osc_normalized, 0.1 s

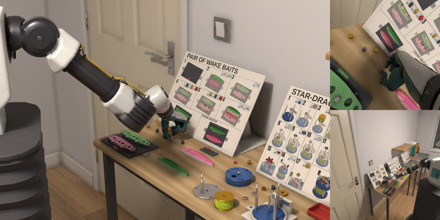R 363 -612 13, 0 0 -100, 64 -76 0, 4, tips 17 33 106, 18 61 108, 7 43 74, -10 40 66, -22 39 60. Base. Camera -1343 -219 837, 91 -20 -38, -22 -98 -2

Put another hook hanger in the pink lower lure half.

[0.000, -0.004, -0.015, 0.000, 0.000, 0.000, 0.91, 0.000, 0.000, 0.000, 0.000, 0.000, 0.000, 0.000, 0.000, 0.000, 0.000, 0.000, 0.000, 0.000, 0.000, 0.000, 0.000, 0.000, 0.000]
